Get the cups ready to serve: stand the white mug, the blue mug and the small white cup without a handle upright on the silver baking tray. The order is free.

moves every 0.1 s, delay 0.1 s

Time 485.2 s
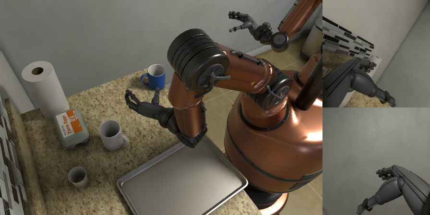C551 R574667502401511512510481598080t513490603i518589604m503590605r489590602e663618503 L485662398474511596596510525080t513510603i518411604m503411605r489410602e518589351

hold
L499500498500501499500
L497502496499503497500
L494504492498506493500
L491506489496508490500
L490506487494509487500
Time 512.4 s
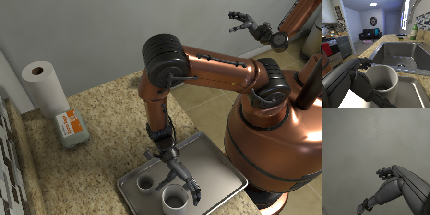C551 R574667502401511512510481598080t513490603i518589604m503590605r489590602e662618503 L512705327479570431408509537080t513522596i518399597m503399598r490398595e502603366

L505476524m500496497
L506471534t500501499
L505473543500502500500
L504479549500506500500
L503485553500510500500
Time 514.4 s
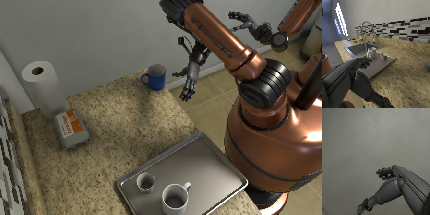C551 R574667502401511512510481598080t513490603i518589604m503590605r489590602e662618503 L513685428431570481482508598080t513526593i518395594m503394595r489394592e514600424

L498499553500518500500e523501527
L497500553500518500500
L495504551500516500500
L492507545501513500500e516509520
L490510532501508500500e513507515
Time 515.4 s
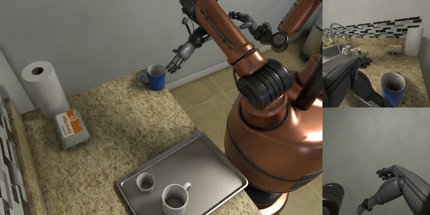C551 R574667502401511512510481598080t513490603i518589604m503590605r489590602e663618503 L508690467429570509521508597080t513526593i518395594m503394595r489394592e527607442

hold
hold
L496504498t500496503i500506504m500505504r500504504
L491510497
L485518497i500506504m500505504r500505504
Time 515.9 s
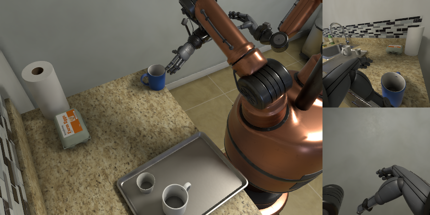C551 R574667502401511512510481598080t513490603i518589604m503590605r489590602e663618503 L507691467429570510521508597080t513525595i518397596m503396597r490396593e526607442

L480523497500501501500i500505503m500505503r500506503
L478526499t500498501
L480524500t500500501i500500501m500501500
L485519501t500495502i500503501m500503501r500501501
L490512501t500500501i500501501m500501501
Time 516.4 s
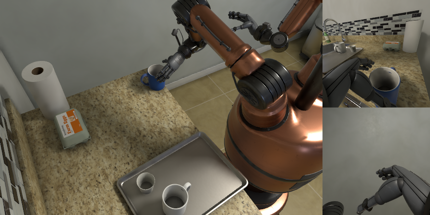C551 R574667502401511512510481598080t513490603i518589604m503590605r489590602e663618503 L497704466429570510522509597080t513522597i518402599m503402600r490402597e523616443

L495506500t500495502i500503501m500501500
Lt500487505i500507503m500503501
Lt500499500i500499499m501500500
Lt500496502i500502501m500501501
Lt500506498i500495498m500498500
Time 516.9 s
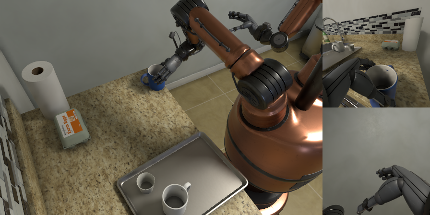C551 R574667502401511512510481598080t513490603i518589604m503590605r489590602e663618503 L495706467429570510522509597080t513514601i518407601m504404601r490402598e522619443

hold
Lt500498501i500503502m500504503r500505503
Lt500496502m500505503
Li500505503m500506503r500505503
Lt500496502i500505503m500506502r500505502
Li500505502m500506501r500505501
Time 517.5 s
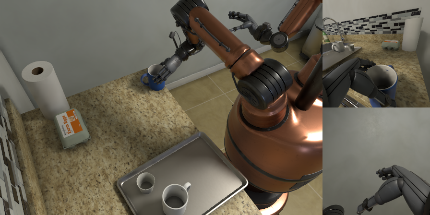C551 R574667502401511512510481598080t513490603i518589604m503590605r489590602e663618503 L495706467429570510522508597080t513513602i518408603m503408604r490408601e522618443

Lt500497502i500505502r500505501
Lt500496501i500501500m500505500r500506500
Lt500496501i500498499m500505500r500506500
Lt501500500m500505500r500505500
Lm500505500r500506500
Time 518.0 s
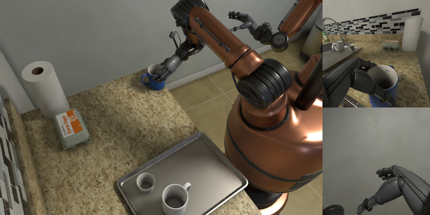C551 R574667502401511512510481598080t513490603i518589604m503590605r489590602e663618503 L495706467429570510522509597080t512511603i518412605m504416605r490416602e522618443

Lm500505500r500506500
Lt500499500m500505500r500506500
Lt499491503i500503501m500501500r500501500
Lt499477504i499510502m500504500
Lt501465503i499517503m500509500
Lt501463502i499520503m500512500
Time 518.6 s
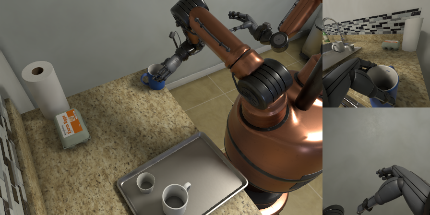C551 R574667502401511512510481598080t513490603i518589604m503590605r489590602e663618503 L495706467429570510522509597078t513508604i518415606m504420605r490423602e522618444

Lt502464501i498521503m500514499r500501500
hold
hold
L500493499
L500483497500499499500
L501472489500496500500
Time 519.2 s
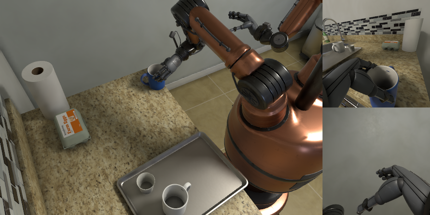C551 R574667502401511512510481598080t513490603i518589604m503590605r489590602e663618503 L495705466429570510522509597074t512506605i518416606m503421605r490423602e522618443

L503466478500493500500
L505470464500490500500
L506477454500488500500
L506486449500487500500e489482476
L506492446500485500500
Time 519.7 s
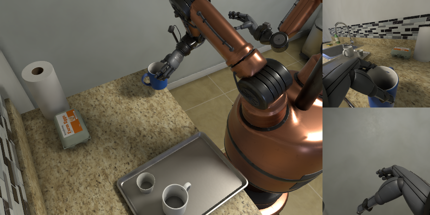C551 R574667502401511512510481598080t513490603i518589604m503590605r489590602e663618503 L497691452429570500509509599074t512506604i518417606m502421605r490423602e520603434

L507495446499484500500t504464501
L507496446499484500500
L507497446500484500500
L506498445500483500500
L506499445499483500500e490493473
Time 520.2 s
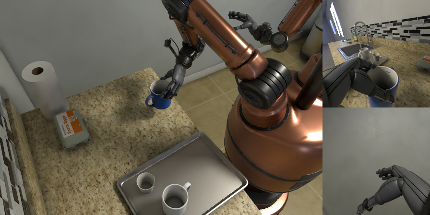C551 R574667502401511512510481598080t513490603i518589604m503590605r489590602e662618503 L500688422432570480480509598074t513506605i518417606m502421606r490423602e515596421

L507499445499483500500e490494471
L506499446500484500500
L506499445500484500500
L507501446499485500500
L507503446499485500500
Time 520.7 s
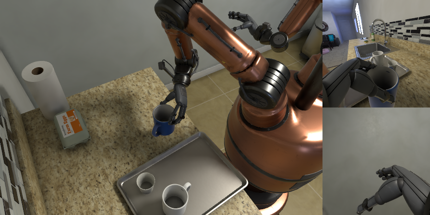C551 R574667502401511512509481598080t513490603i518589604m503590605r489590602e663618503 L504688391441570460451509587074t513506605i518417606m502422606r490423602e510592405

L506507447500486500500
L505512450500487500500
L505520459500490500500
L504526471500493500500e483525489
L502524485499496500500t501464501i499520502m502513499
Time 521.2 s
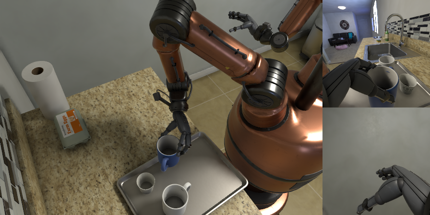C551 R574667502401511512510481598080t513490603i518589604m503590605r489590602e663618503 L508696362453570446431510572074t513506605i518417606m502422606r490423602e504597392

L501519494
L501509499
L501502500
hold
hold
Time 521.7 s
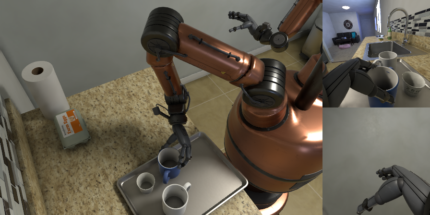C551 R574667502401511512510481598080t513490603i518589604m503590605r489590602e663618503 L508703359455569444429510570074t512506604i518417606m503422606r490423602e501603393

hold
L500501501
L501503501
L501505500
L500505500
L500498500
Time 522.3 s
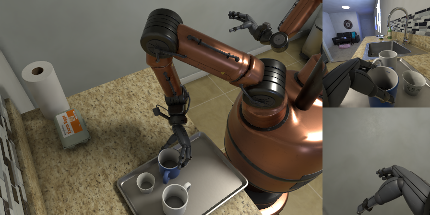C551 R574667502401511512510481598080t513490603i518589604m503590605r489590602e663618503 L508704359455569444429510570074t513507604i518417606m503422606r490423602e500604394

hold
Lt503464501i498519502
hold
hold
hold
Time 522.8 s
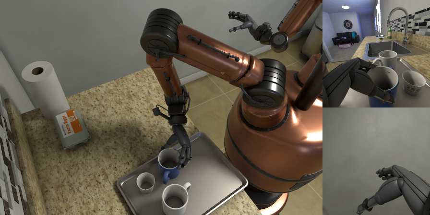C551 R573667502401511512510481598080t513490603i518589604m503590605r489590602e662618503 L508704359455569444429510570074t513506604i518417606m503422606r490423602e500604393

Lt502477503i498512502m501508500
Lt500495501i500503501m500502500
L500500500t500501499i500498500m500498500r500498500
Lt500503498i500496499m500496500r500496500
Lt500506497i500492497m500491500r500491500
Lt504517490i500482490m500478492r500481495
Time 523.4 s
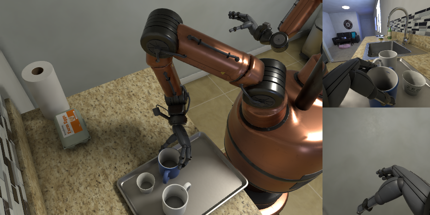C551 R574667502401511512510481598080t513490603i518589604m503590605r489590602e663618503 L508704359455569444429510570080t513510603i518415606m503419606r490420602e500604393

Lt499518489i500485492m501482493r500483495
Lt498509494i500488493m501487493r500487495
Lt498499500i500496497r500492496
Lt500497502
hold
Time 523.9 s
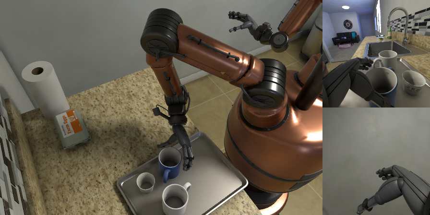C551 R574667502401511512510481598080t513490603i518589604m503590605r489590602e663618503 L508704359455569444429510570080t512524595i518399597m503399598r490400596e500604393

Lt500499500
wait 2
L502494503
L504487507
L506478513
L505470519
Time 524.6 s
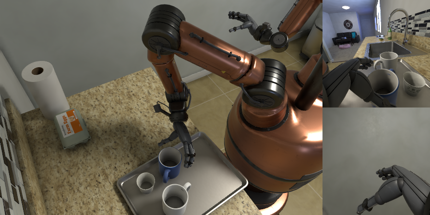C551 R574667502401511512510481598080t513490603i518589604m503590605r489590602e663618503 L510699363455569444429510570080t512522596i518399597m504399598r490398595e503599394

L501465524500505500500
L497465527500510500500
L492467528500514500500
L488469527500515500500
L485473526500515500500
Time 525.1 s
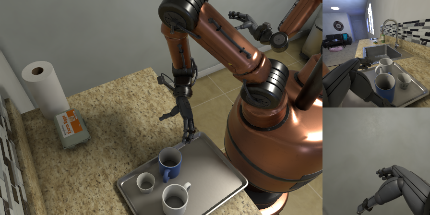C551 R574667502401511512510481598080t513490603i518589604m503590605r489590602e663618503 L507682376446570452441510580080t512522596i518399597m504399598r490398595e513586395

L485477524500513500500
L487483518500509500500
L490489512500506501500
L495494506
hold
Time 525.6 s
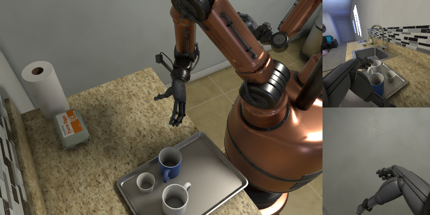C551 R574667502401511512510481598080t513490603i518589604m503590605r489590602e663618503 L501673386438570463457509590080t512522596i518399597m504399598r490398595e520578395

L500500500
hold
hold
hold
hold
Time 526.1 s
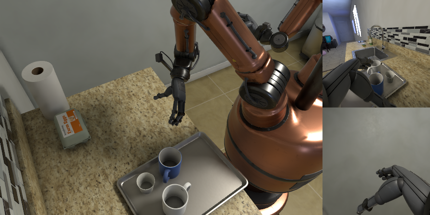C551 R574667502401511512510481598080t513490603i518589604m503590605r489590602e663618503 L500673386438569463457509590080t512522596i518399597m504399598r490398595e520578395

hold
hold
hold
hold
hold
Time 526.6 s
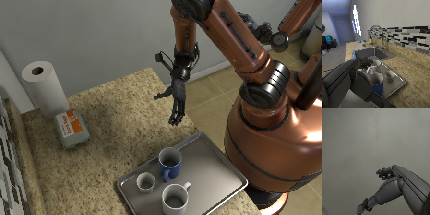C551 R574667502401511512510481598080t513490603i518589604m503590605r489590602e663618503 L500673386438569463457509590080t512522596i518399597m504399598r490398595e520578395

done
